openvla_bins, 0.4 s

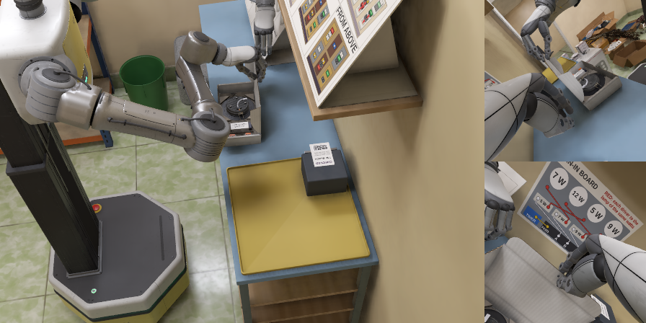R 45 -274 1750, 41 56 72, 89 -41 -19, 0, tips 17 43 134, 26 57 136, 7 56 134, -11 54 132. L 67 -387 1945, 5 78 62, 6 -62 78, 5, tips 17 -40 134, 25 -61 135, 6 -62 135, -11 -62 131. Base. Camera 2170, -6 -64 -77

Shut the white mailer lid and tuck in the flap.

124 133 135 134 181 84 0 128 128 128 128 128 128 128 128 128 128 128 128 128 128 128 128 128 128 12 128 128 128 128 128 128 128 128 128 128 128 128 128 128 128
